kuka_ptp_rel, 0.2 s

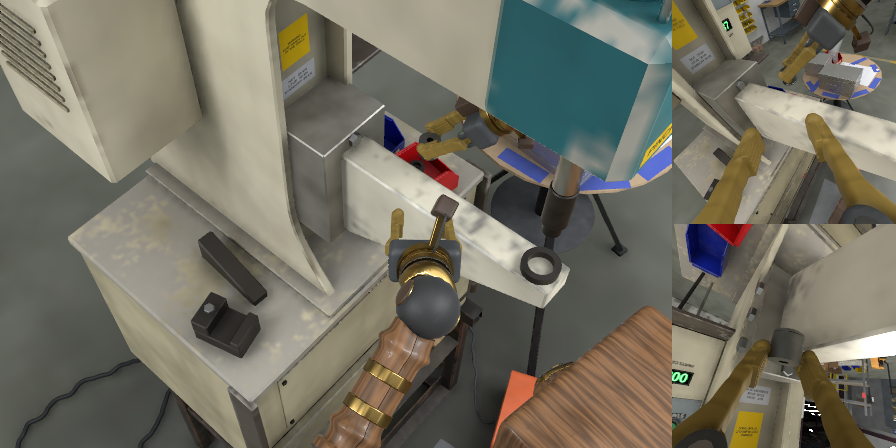R joints 149 24 71 84 -58 -63 -152, 493 -35 395, 59 39 -71, -54 84 1, 30. L joints 157 52 85 113 115 60 35, 362 106 442, 68 -57 -46, -64 -77 0, 46. Torso joints 408. Camera -105 572 1355, 48 -33 -81, -61 -79 -3

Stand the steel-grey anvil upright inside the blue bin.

R: PTP_REL {A1 -2.77, A2 0.32, A3 -2.37, A4 -1.28, A5 -2.79, A6 1.58, A7 0.49}
R: GRIP(20.9)
L: PTP_REL {A1 0.13, A2 0.18, A3 0.03, A4 0.28, A5 -0.01, A6 0.01, A7 0.15}
